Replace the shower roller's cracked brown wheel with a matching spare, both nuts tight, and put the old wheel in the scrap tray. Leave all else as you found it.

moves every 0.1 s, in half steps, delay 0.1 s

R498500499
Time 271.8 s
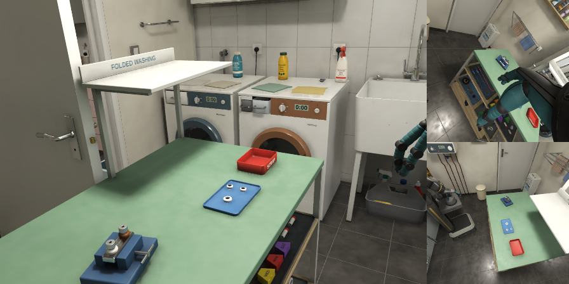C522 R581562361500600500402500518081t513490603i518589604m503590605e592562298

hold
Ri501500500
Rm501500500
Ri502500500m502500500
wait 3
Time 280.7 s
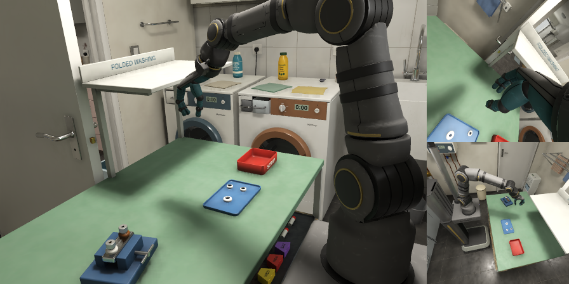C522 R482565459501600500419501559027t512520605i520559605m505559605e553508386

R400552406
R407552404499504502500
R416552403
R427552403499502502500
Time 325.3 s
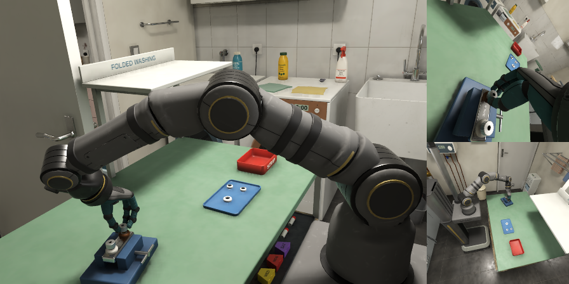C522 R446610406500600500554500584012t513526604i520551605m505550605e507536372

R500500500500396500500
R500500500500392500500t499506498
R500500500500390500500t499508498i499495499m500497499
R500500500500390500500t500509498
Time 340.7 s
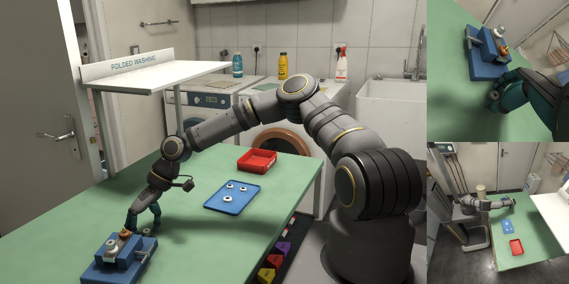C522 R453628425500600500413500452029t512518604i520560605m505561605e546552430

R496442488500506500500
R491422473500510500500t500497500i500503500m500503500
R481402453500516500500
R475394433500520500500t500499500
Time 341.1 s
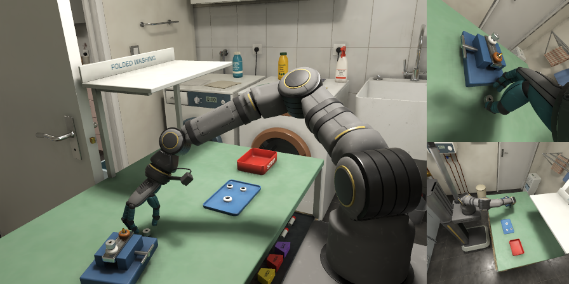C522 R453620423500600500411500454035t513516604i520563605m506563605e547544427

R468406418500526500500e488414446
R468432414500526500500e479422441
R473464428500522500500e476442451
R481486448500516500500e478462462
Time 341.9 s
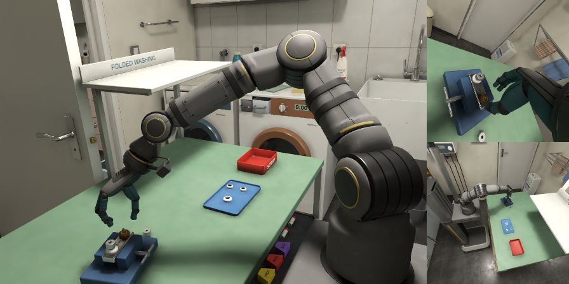C522 R446605405500600500404500472036t513515604i520564605m506564605e543528416

hold
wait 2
R499510502
R499520502
R499534504
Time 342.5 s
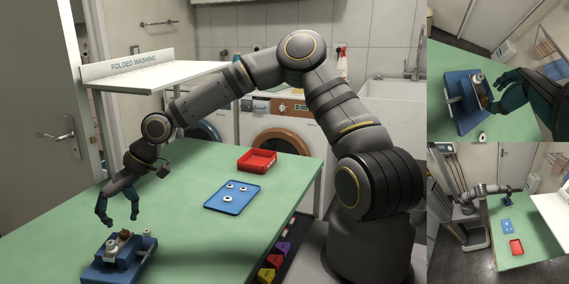C522 R446606405500600500404500472036t513515604i520564605m506564605e543529416

R499542504t500503500i500498500m500498500
R499542504t500505500i500496500m500496500
R497534501i500496500m500496500
R499522502t500504500i500496500m500496500
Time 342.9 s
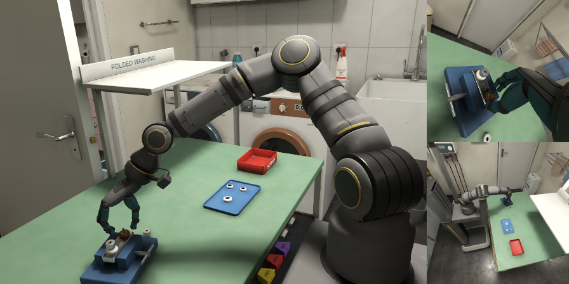C522 R446613406500600500404500472029t513519604i520561605m505561605e540531417

Rt500504500i500496500m500496500
Ri500496500m500496500
Rt500499500i500496500m500496500
Ri500496500m500496500
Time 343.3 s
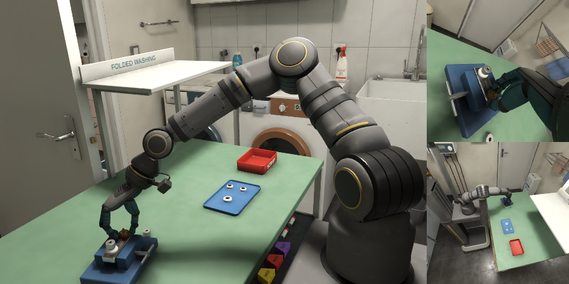C522 R446614406500600500404500472023t513521604i520556605m505557605e540532417

Ri500496500m500496500
Ri500496500m500495500
Rt500501500i499500500m500499500
R502498501t500506499i499499499m500498499
R502488501t501510498i499497499m500497498
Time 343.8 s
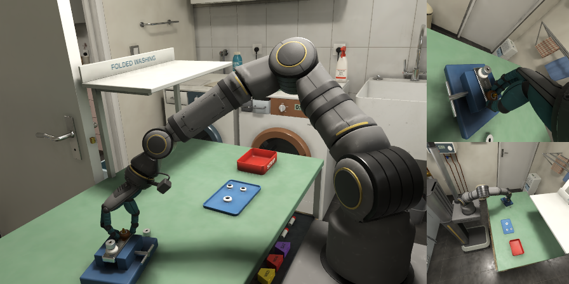C522 R446614406500600500404500472021t513520604i520554605m506554605e540532417

R502474501t501511498i499495499m500495498
R503458503500502500500
R509450512500506500500t500510498i499494499m499494498
R527456536500516500500
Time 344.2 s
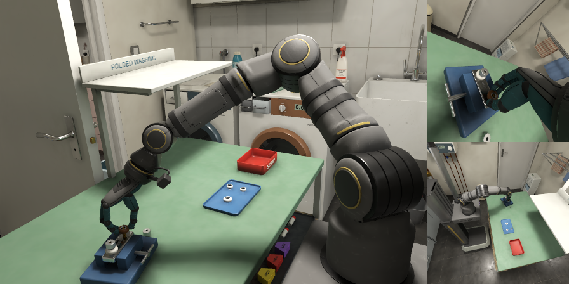C522 R446610406500600500404500472019t513522604i519553605m506554605e541531417

R549468563500526500500
R571484590500538500500
R584496608500546500500
R592504615500550500500
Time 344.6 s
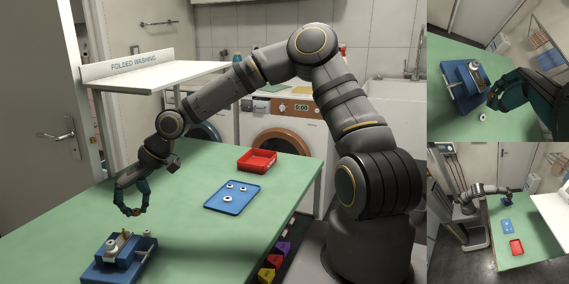C522 R455606418500600500401500489019t512522604i519553606m505553605e551524414

R594508620500552500500
R596510621500552500500
R596510623500552500500
R596510621499552497500
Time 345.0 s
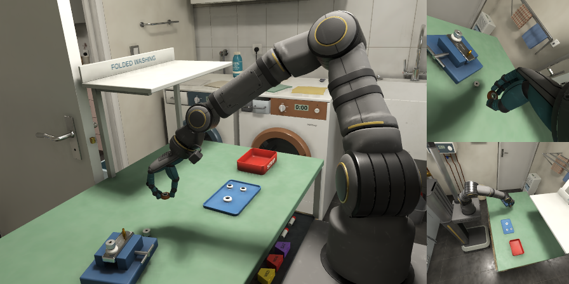C522 R470607436499600500401499517019t512522604i519553606m505553605e559520411

R596510621501552498500
R596510621501552498500
R596510621500552500500
R596510621500552500500
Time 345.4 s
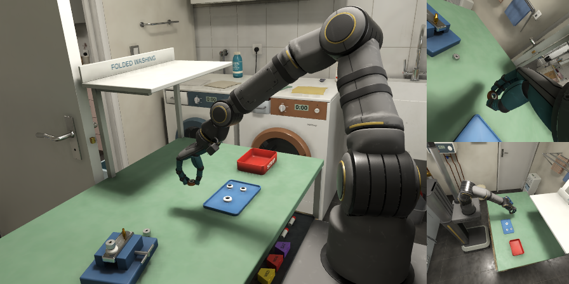C522 R483608453500600500408500540019t512522604i519553606m505553605e563519410

R596510623500552500500
R596510623501552498500
R596510621501552498500e501512513
R596510621501552498500e498516518
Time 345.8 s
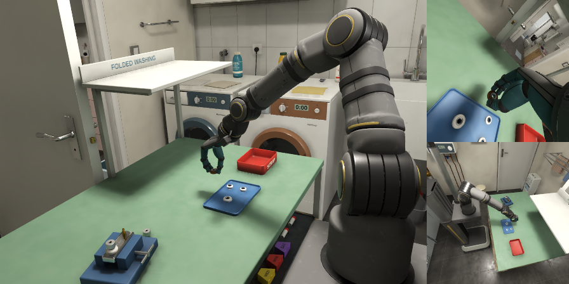C522 R499610474500600499426500567019t512522604i519553606m505553605e565520411

R596510621503552499500e496520522
R596508621503552499500
R594510620503552499500
R594508620503552499500
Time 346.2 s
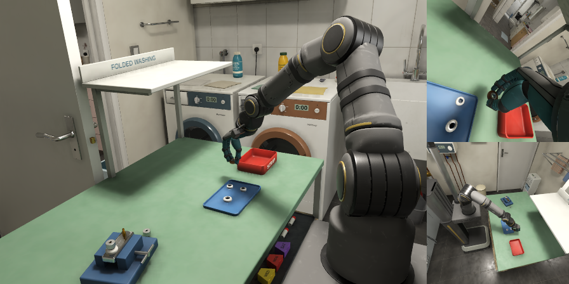C522 R512612491500600499444500583018t512522604i519553606m505553605e565523414

R593510619501552498500
R585508610500548500500
R576508596500542500500
R559508573503532499500
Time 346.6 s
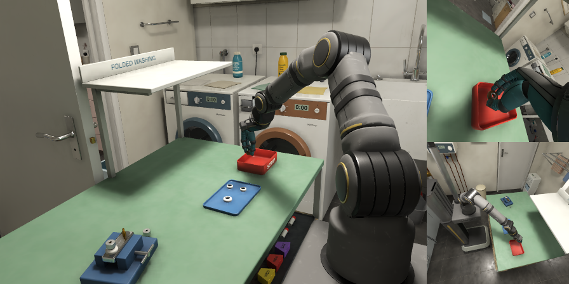C522 R528613511500600499471501596018t512522604i519553606m505553605e562531421

R541510551503522499500
R521508529503514499500
hold
hold
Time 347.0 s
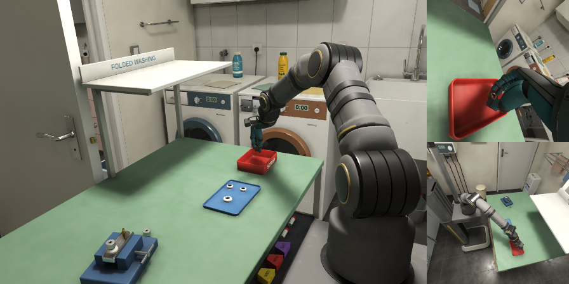C522 R533615517500600500480500598018t512522604i519553606m505553605e561534424

hold
Rt499510497i500495498m500496498
hold
hold
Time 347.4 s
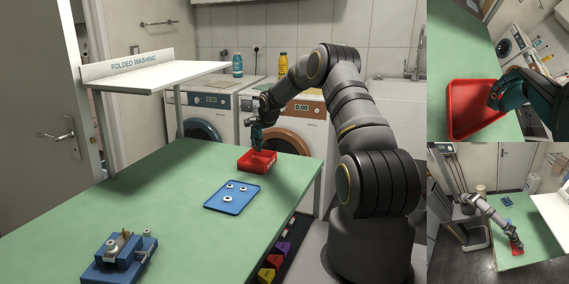C522 R533615517500600500481500598018t511522604i520552605m505553605e560534424

R500514500
R500532500t502510498m500495499
R500554500
R498568499
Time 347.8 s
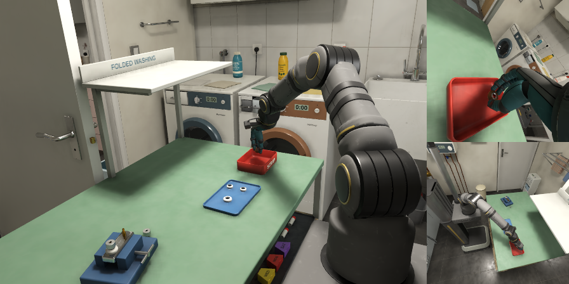C522 R533619517500600500481500598018t510522604i520552605m505554605e560536425

R498562499
R498548499t502507498i499497499m500496498
R498528499t501502500i500499500m500499500
Rt500499500i500501500m500501500
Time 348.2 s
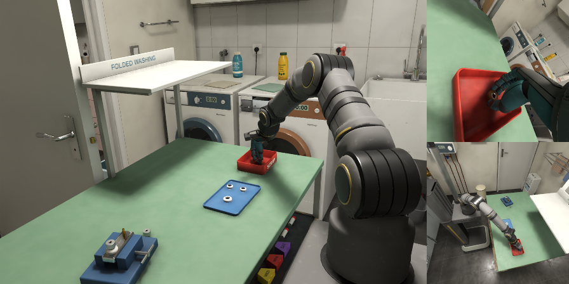C522 R533627517500600500481500598019t511521604i520553605m505554605e559540427

Rt499499500i500501500m500502500
Rt499499500i500502500m500502500
R500500500t500498500i500503500m500503500
Rt500495500i500507500m500507500
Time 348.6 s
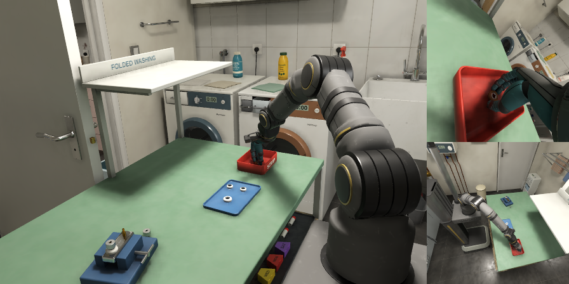C522 R533628517500600500481500598023t510520604i520555605m505556606e559540427

Rt501495500i500508500m500508500
Rt502496500
hold
Ri500502500
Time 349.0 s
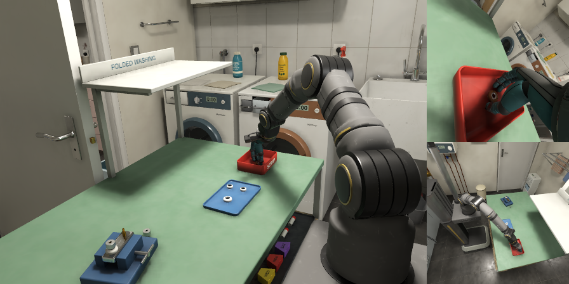C522 R533628517500600500481500598036t512515604i520563605m505564606e559540427

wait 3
R500486500
R500472500
R500446500
R496432494
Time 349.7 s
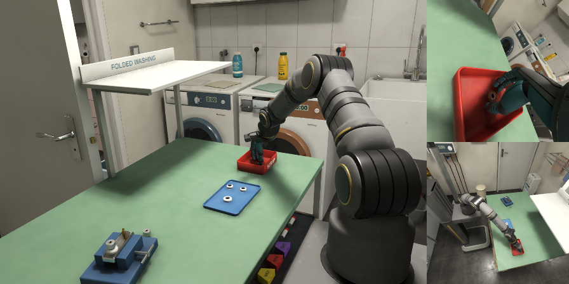C522 R533626517500600500481500598037t512515604i520564605m505564606e559540427

R482436468
R465452434
R450472403500498500500
R443488383
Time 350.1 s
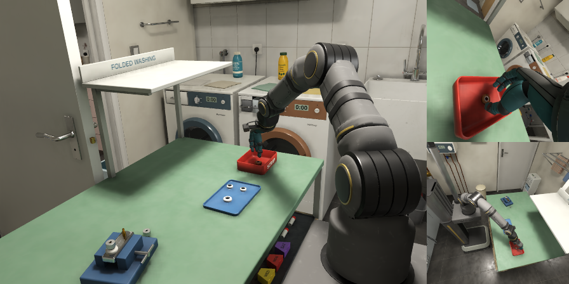C522 R530616512500600500481500598037t512515604i520564605m505564606e557529420

R439498375
R437504370
R437506370
R437508370498498499500
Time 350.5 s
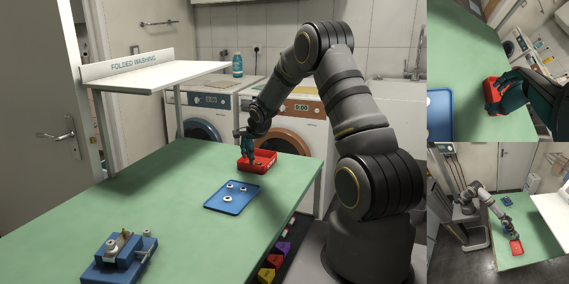C522 R522616495500600501480499598037t512515604i520564605m505564606e550522411

R437508370
R438508373
R443508383
R449506400
